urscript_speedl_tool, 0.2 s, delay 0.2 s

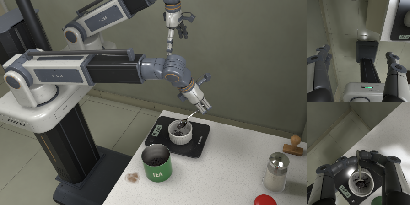R 85 701 775, 36 90 26, 44 8 -90, 2, tips 0 -11 129, 12 9 132, -12 8 132. L 17 583 1036, 1 100 0, -44 0 -90, 126, tips 0 75 145, 12 -74 147, -12 -74 147. Camera 827, -9 65 76, 99 13 0

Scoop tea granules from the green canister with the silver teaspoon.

speedl(in_tool([-0.017, -0.008, -0.070, -0.01, 0.76, -0.07]), a=5) # right
rq_move(255) # right
set_thumb([0.000, 0.000, 0.000]) # right
set_index([0.000, 0.000, 0.000]) # right
set_middle([0.000, 0.000, 0.000]) # right
speedl(in_tool([0.000, 0.000, 0.000, 0.00, 0.00, 0.00]), a=5) # left
rq_move(0) # left
set_thumb([0.000, 0.000, 0.000]) # left
set_index([0.000, 0.000, 0.000]) # left
set_middle([0.000, 0.000, 0.000]) # left
